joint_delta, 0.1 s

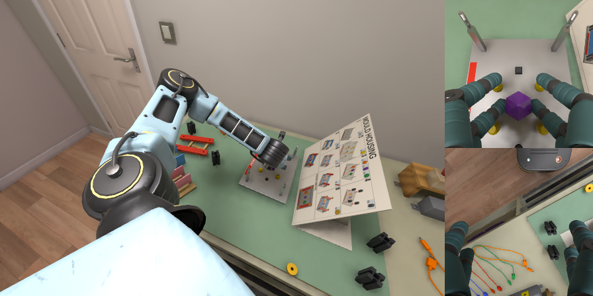R joints -23 130 43 126 127 -80 -35, 358 -201 301, 0 0 -100, 0 100 0, 112, tips 19 -66 131, 19 66 131, -19 66 131, -19 -66 131. L joints 97 61 -126 113 -144 64 13, 532 335 79, 56 30 -77, 46 -89 -1, 38, tips 19 28 131, 19 -27 131, -19 -21 132, -19 20 132. Torso joints 706. Base. Head 56 45. Camera 99 68 608, 40 58 -71, 83 -56 0

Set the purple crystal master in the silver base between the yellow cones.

Ri500500500m500500500 L492496499495494497507499t500500500i500500500m500513496r500487496
